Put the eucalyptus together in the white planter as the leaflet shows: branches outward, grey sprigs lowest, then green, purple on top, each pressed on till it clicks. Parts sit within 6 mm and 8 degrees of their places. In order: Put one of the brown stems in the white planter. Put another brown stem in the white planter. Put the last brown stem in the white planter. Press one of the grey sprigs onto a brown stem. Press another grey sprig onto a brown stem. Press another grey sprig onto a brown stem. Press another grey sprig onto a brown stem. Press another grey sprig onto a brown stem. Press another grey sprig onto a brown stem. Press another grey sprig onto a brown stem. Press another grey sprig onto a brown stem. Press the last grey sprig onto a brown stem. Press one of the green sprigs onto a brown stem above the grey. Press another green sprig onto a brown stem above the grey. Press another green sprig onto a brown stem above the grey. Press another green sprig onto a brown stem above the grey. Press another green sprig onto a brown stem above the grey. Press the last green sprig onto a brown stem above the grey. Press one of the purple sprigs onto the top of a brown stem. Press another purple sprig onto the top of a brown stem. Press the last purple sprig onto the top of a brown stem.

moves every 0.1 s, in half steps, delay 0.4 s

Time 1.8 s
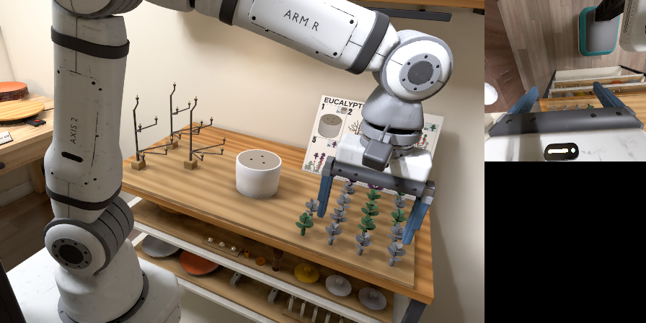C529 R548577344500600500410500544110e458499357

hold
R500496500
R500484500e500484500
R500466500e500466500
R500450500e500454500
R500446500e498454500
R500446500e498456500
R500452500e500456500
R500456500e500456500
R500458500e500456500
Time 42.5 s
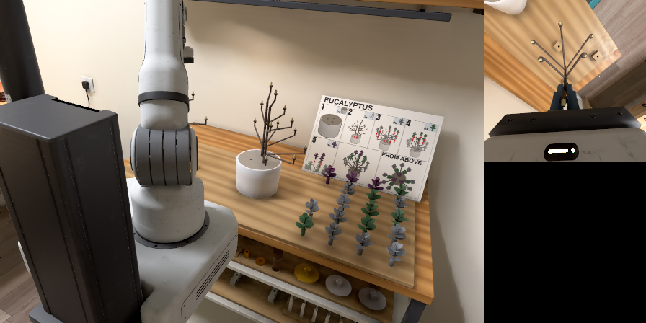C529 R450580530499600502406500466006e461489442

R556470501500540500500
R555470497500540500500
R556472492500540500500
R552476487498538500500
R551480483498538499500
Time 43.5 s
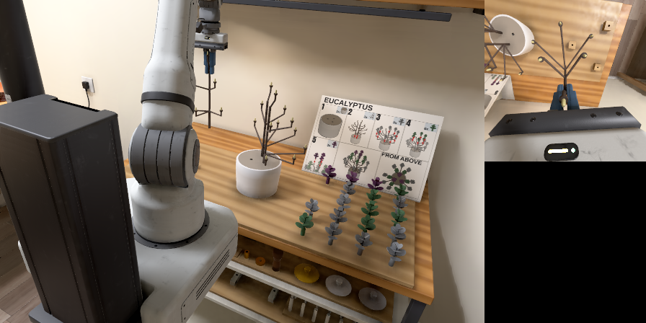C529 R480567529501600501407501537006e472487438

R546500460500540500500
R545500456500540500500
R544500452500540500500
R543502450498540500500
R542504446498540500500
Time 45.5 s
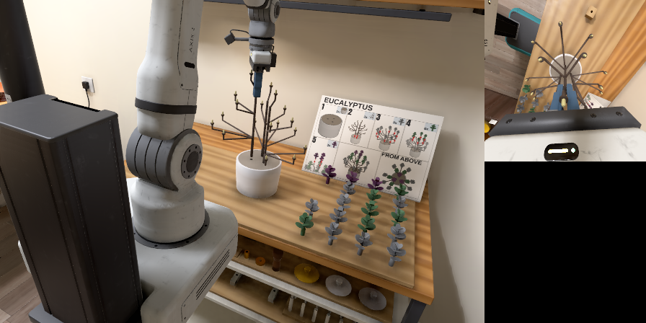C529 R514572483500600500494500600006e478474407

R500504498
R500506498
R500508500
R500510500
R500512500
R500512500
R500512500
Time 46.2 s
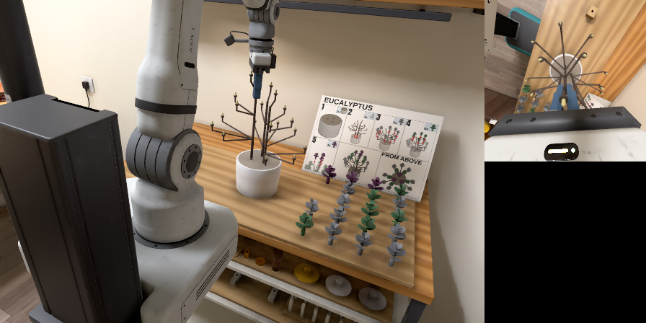C529 R514573483500600500494500600006e478475407

R500512500
R500512500
R500510500
R500510500
R500512500
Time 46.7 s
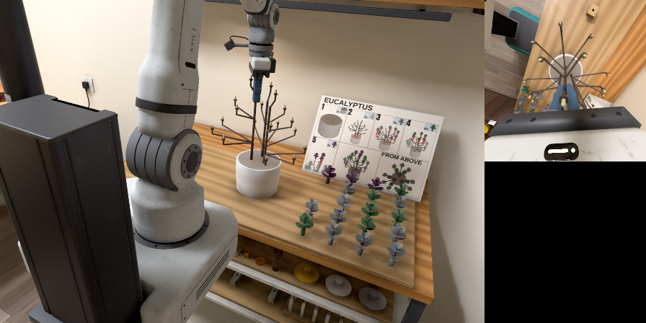C529 R514576483500600500494500600006e479475408

R500512498
R500512498
R500510500
R500512500
R500512500
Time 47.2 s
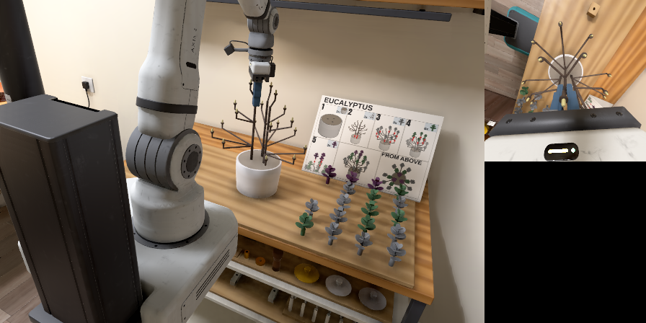C529 R514579483500600500494500600006e479475410

R500512500
R500510500
R500508500
R500500500
hold
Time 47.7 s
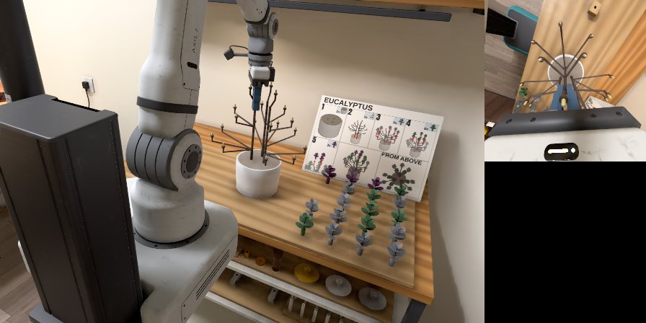C529 R514583483500600500494500600006e480476411

hold
hold
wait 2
R500500500500500500520
hold
hold
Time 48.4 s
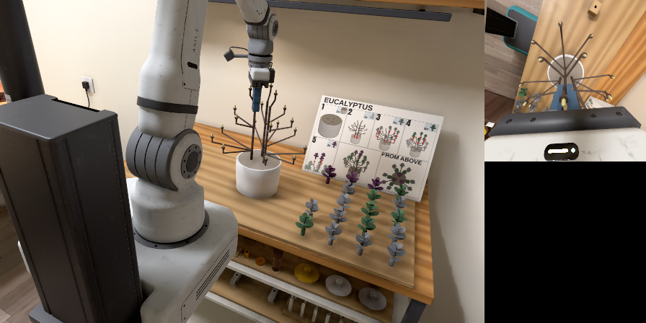C529 R514583483499600500494500600006e480476411

hold
hold
hold
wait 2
R500472498
R500442498
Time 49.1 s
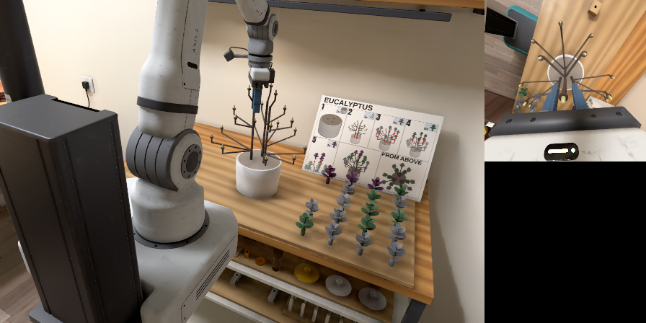C529 R514583483500600500494500600026e480476411

R500414498
R500404500
R500414500
R500436494500498500503
R506468474500492500500
R514492449500486500500
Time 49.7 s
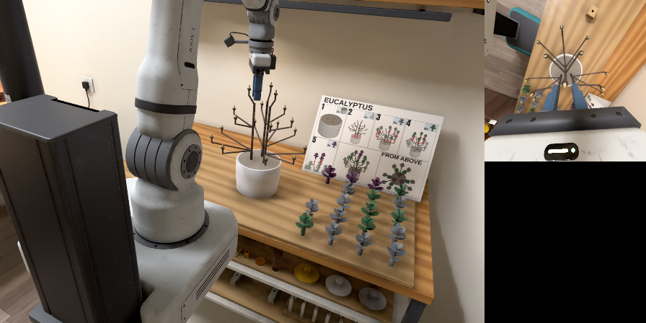C529 R514568483500600500494500600026e477474405

R526514421498476500500
R539526406500470500500
R550540403500466500500
R558548409500466500500
R565560422498466499500
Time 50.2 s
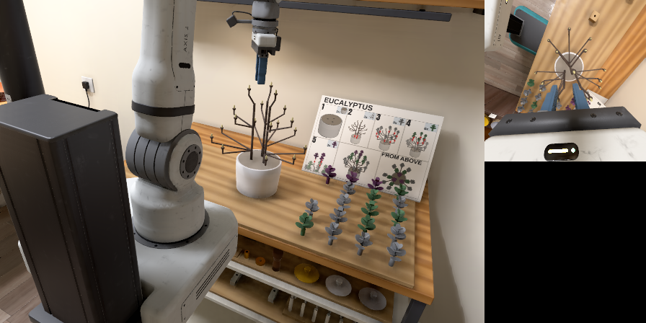C529 R517561474500600500484500599029e474472397

R570568433498468499500
R573576445498470499500
R573582455500472498500
R569590464500474498500
R567594473500476498500
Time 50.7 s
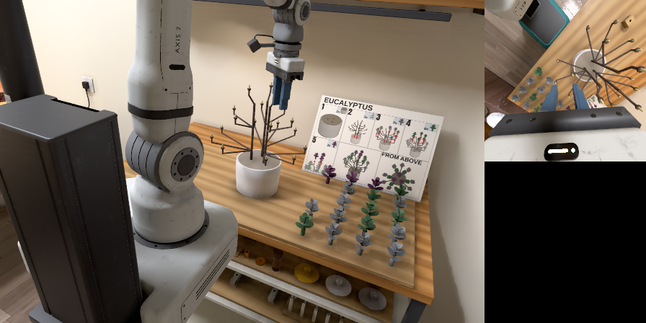C529 R532574453499600500457500590029e475472393

R563600478498480500500
R558604484500484500500
R551610489500486498500
R542610494500488498500
R530610497500492498500
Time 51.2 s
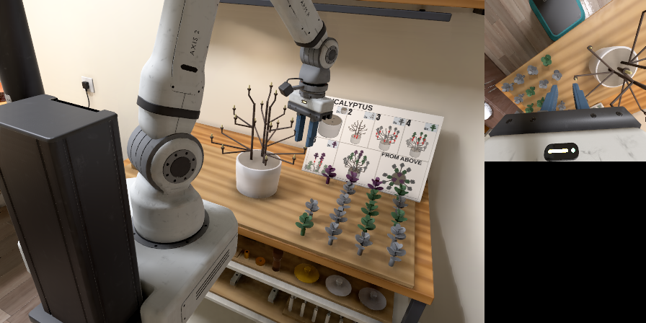C529 R549596444499600500438500579029e492476403

R520604499500496498500
R510584500
R504560499
R500530500
hold
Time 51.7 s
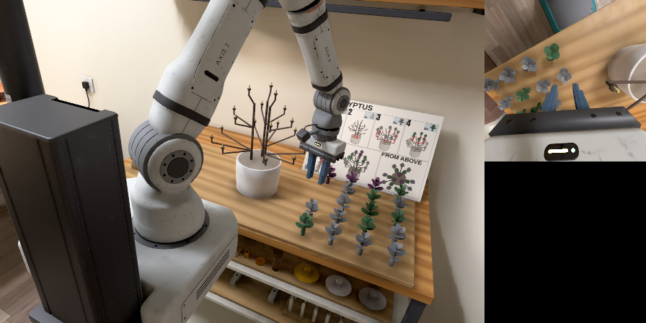C529 R558623443499600499431500573029e514488414

R500500500
hold
hold
R500512502
R503524503500498500500
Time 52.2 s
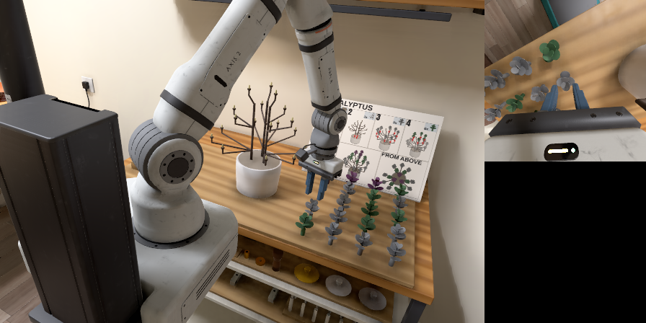C529 R559631442500600499431501573029e519492417

R503532503
R503534503
R500528500
R500520500
R500510500
R500506500
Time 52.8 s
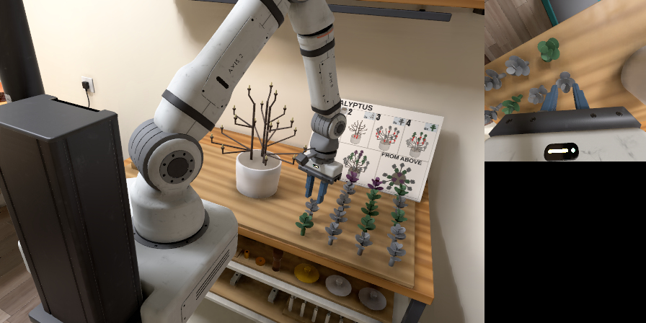C529 R559636443500600499431501572029e523496420

hold
hold
R500500498500500500471
hold
hold
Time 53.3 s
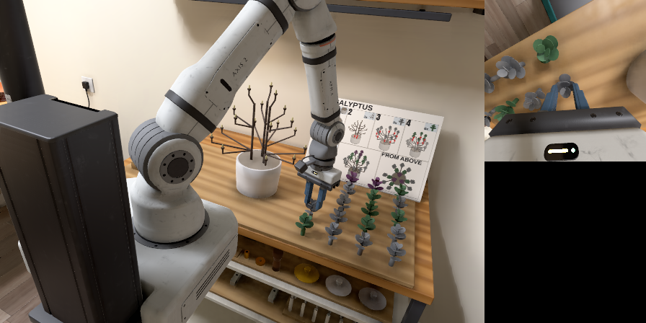C529 R559639443500600499431501572029e524497421

R500502500
hold
hold
R500490500
R500474500
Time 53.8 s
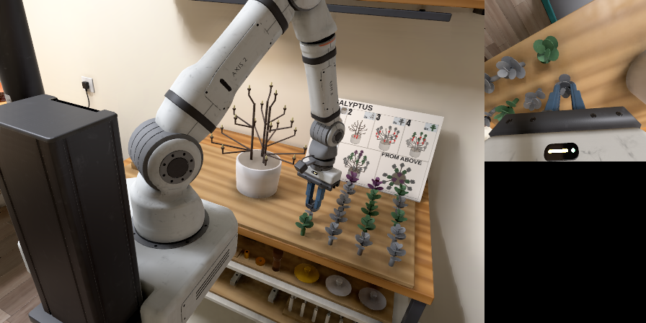C529 R559639443500600499431500572019e524497421

R500444500
R500418500
R500396500
R498384500
R490380500500502502500
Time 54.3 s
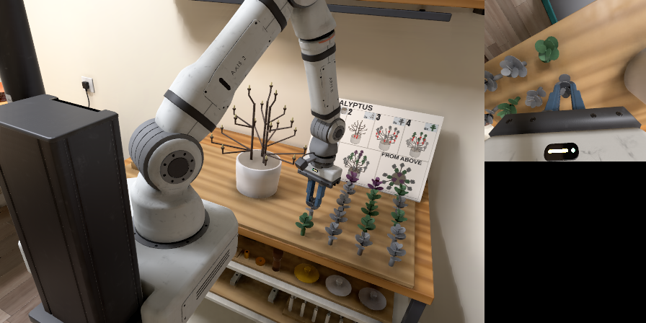C529 R559634443500600499431501572019e521494419

R478382501500504502500
R460388504500508500500
R447394509500510500500
R431404513500514500500
R423412515500516502500
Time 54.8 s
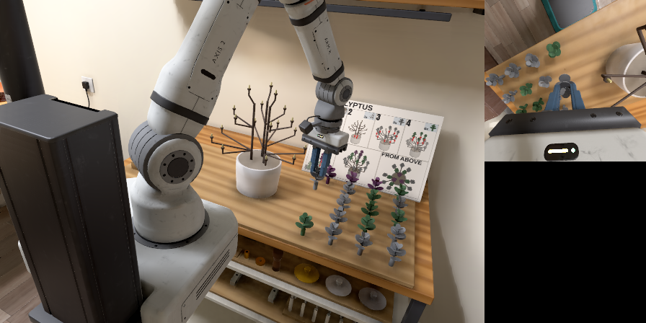C529 R557603443500600500432500573019e503481408

R415420521500518502500
R410426528500518502500
R406436536499520502500
R404444544500522502500
R404452555500524502500
